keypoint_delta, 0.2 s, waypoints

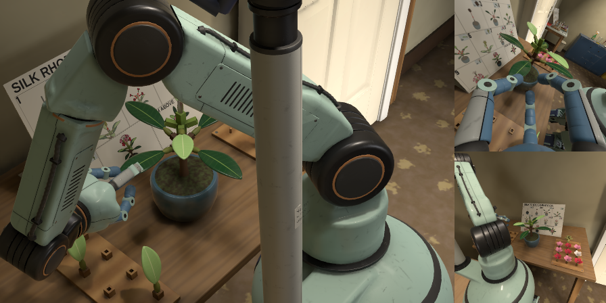R -173 792 824, 38 32 87, 88 16 -44, 29, tips 0 -22 146, 20 11 146, -20 11 146. Base. Camera 1016, 0 66 75, 100 0 0

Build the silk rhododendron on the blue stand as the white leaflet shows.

R456513484556504480488572459t500500500i500501500m501500500 B500500500
